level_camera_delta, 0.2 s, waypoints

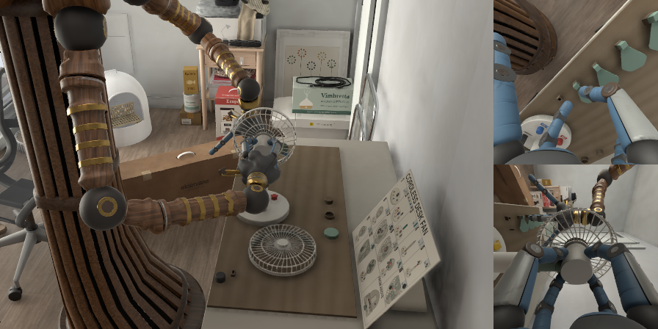R 48 829 1465, 10 0 100, 70 -71 -7, 50, tips 0 -33 178, 35 1 178, 0 36 177, -34 1 177. L 5 1017 1739, 0 100 -1, 10 1 100, 26, tips 0 23 179, 145 0 159, 0 -23 179, -146 0 158. Base. Camera 1886, 0 52 86, 100 0 0

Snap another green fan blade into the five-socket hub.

R500500500500500500485t500533480i454499469m501455471r545500470 L499509500501500500499i501500499m500500500r500500500 B500500500
